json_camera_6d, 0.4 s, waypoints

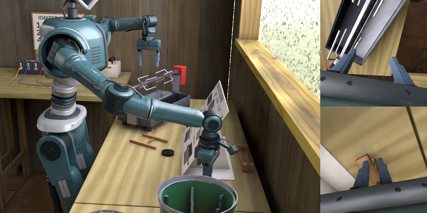R 157 245 1393, -3 95 31, -38 28 -88, 20. L -58 -212 2069, -2 95 31, -98 -9 20, 76. Base. Camera 705, 2 -95 -31
{"right": {"position": [0.157, 0.245, 1.393], "rotation": [0.924, 0.141, -0.356, -0.382, 0.278, -0.881], "gripper": 0.020}, "left": {"position": [-0.058, -0.212, 2.069], "rotation": [-0.218, 0.299, -0.929, -0.976, -0.091, 0.200], "gripper": 0.076}, "base": [0.000, 0.000, 0.000]}

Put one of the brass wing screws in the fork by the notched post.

{"right": {"position": [0.156, 0.249, 1.393], "rotation": [0.924, 0.139, -0.356, -0.382, 0.277, -0.882], "gripper": 0.000}, "left": {"position": [-0.058, -0.211, 2.069], "rotation": [-0.218, 0.299, -0.929, -0.976, -0.091, 0.200], "gripper": 0.076}, "base": [0.000, 0.000, 0.000]}
